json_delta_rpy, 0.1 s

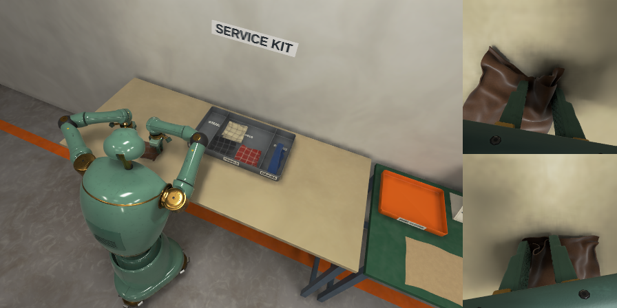R 468 63 30, 0 -1 -100, -99 -13 1, 25. L 469 264 18, 0 1 -100, 99 13 0, 30. Base. Camera -350 -621 1287, 60 17 -78, 36 -93 7

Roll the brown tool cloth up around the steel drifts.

{"right": {"grip": 0.31}, "left": {"position": {"x": -0.1, "y": -0.1, "z": -0.4}, "grip": 0.37}}
